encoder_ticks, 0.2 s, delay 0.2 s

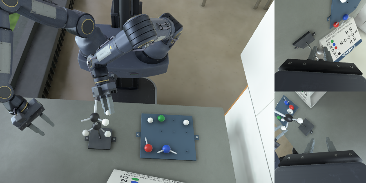R joints 35 34 22 88 3 52 116, 529 -276 164, 20 51 -84, 71 -66 -23, 40. L joints -38 64 21 114 -101 83 100, 414 -42 116, 79 28 -55, 20 73 65, 24. Torso joints 494. Base. Camera 887 68 1043, -53 1 -85, -4 100 3
2442,2433,2294,3052,2077,2640,3365,40,1614,2780,2290,3345,895,2996,3190,24,494,0,0,2048

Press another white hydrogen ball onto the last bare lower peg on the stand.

2441,2433,2294,3052,2077,2640,3365,40,1534,2871,2263,3270,866,3104,3392,0,494,0,0,2048
